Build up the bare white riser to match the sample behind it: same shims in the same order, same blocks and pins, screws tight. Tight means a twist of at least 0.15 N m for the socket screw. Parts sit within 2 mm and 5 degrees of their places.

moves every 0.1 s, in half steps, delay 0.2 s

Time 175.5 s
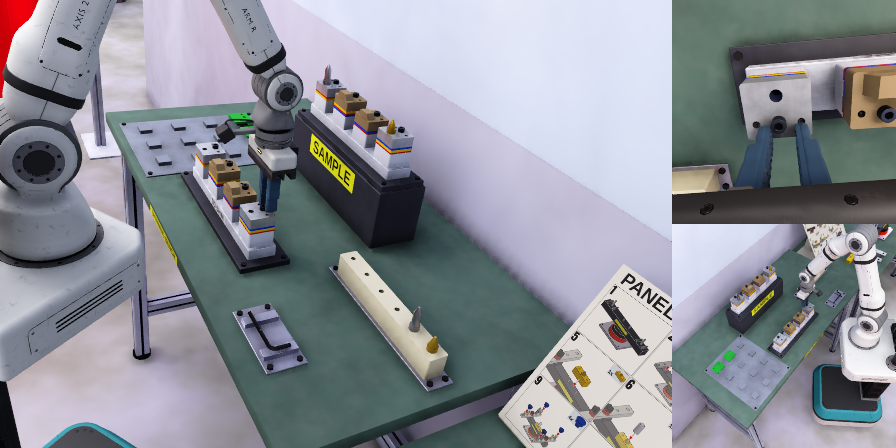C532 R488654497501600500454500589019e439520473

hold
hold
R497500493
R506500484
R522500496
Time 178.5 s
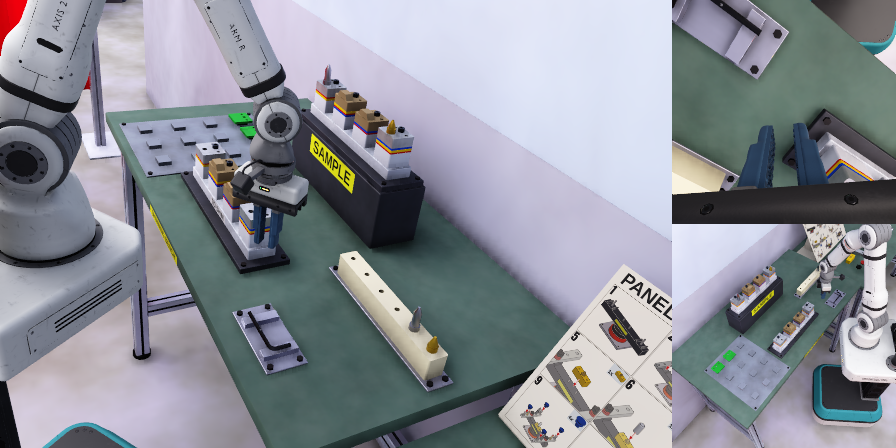C532 R491654465500600501405500532016e440518459

R511530411497438499500
R511528417497442499500
R510528429499448498500
R507528446499462498500
R503526465498476501500
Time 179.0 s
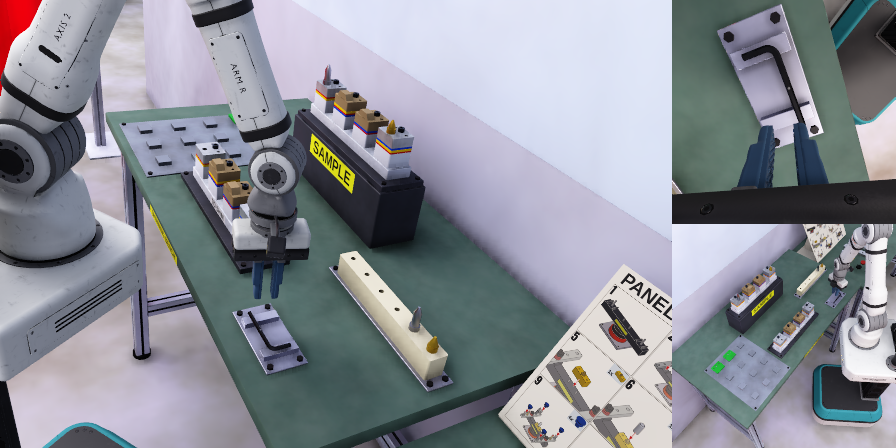C532 R493662441500600501403500474016e449522448

R503518483498486501500
R501512493
R501506497
hold
hold
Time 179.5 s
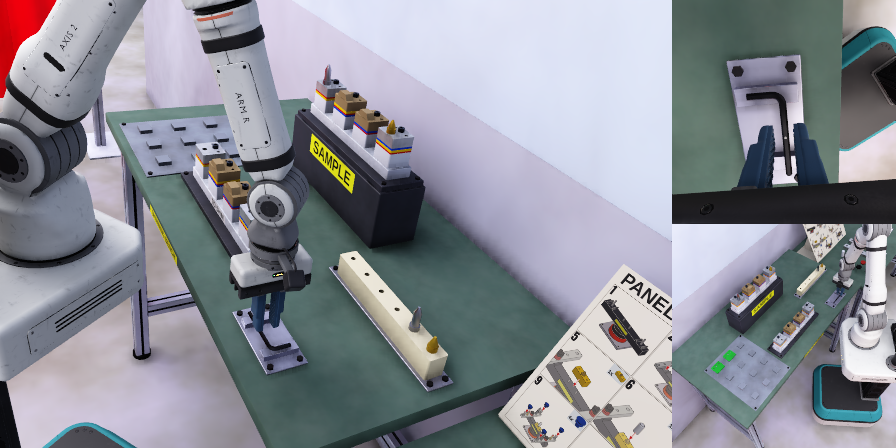C532 R494668432500600500411500454016e455526443

hold
R500512500
R500524500
R500528500
R500524500
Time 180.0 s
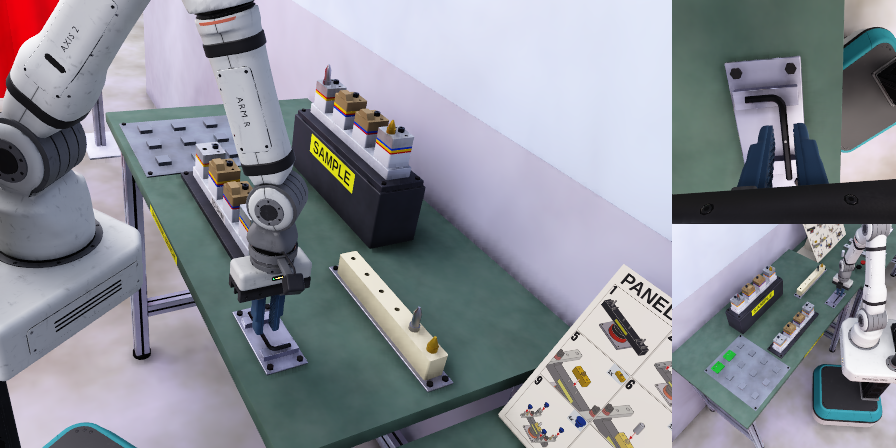C532 R494670432500600500411500454016e456527442

R498518501
R500512500
hold
hold
hold
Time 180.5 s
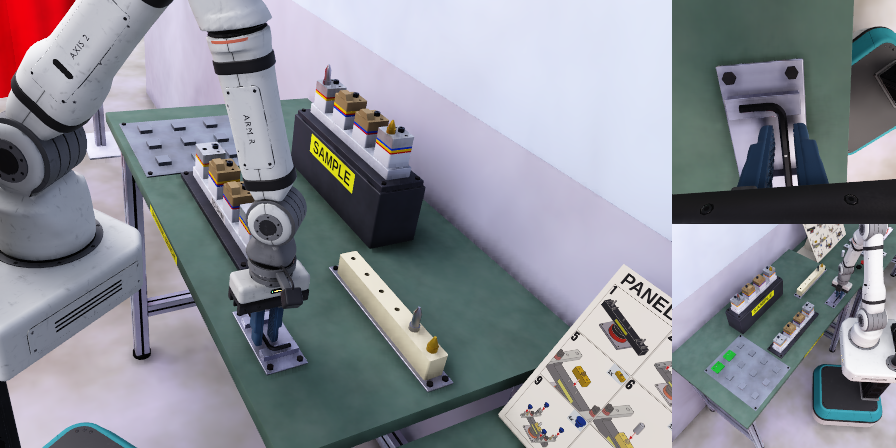C532 R494675432500600500411500454016e461530441

R500500500500500500484
hold
hold
hold
hold
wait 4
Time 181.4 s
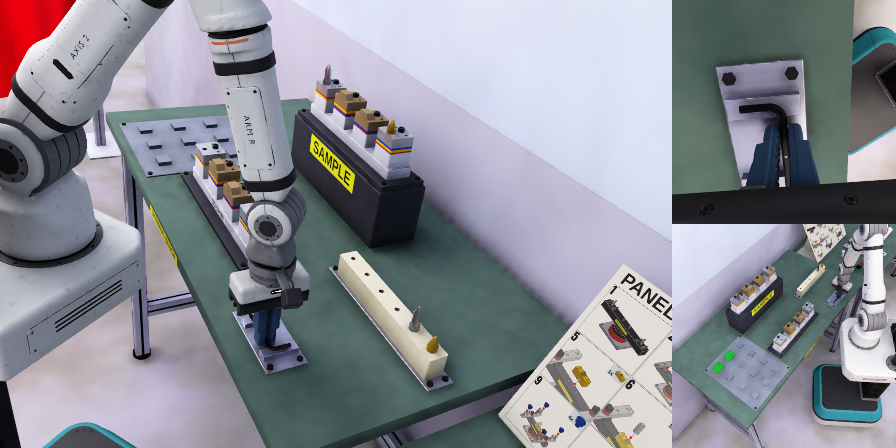C532 R494675432500600500411500454007e461531441

hold
R500490500
R500474500
R499458503503502501500
R499444512507508501500
R499448525514518507500
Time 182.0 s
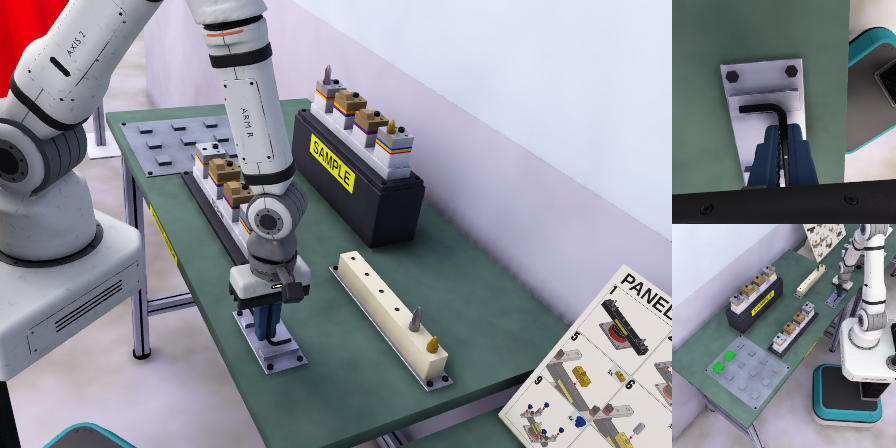C532 R494672432500600500411500454006e459529442

R497464541524528513500
R497474555531538518500
R499476563535544521500
R497476568537544527500
R497476568537544531500
